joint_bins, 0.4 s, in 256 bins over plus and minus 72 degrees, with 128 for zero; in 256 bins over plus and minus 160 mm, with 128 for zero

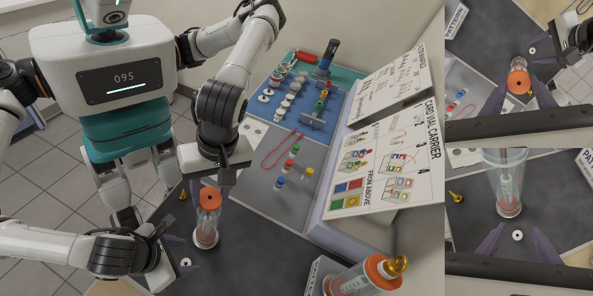R joints 71 27 -73 80 -88 73 -43, 529 -21 872, 0 50 -86, 100 0 -1, 66. L joints 127 12 -119 77 -50 82 -142, 495 59 1052, 0 0 -100, -24 -97 0, 56. Torso joints 335. Base. Camera 712 -101 1514, -53 42 -74, 54 84 10

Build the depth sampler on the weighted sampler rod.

128 128 128 128 128 128 128 131 125 129 127 132 125 123 130 102 128 128 128 128
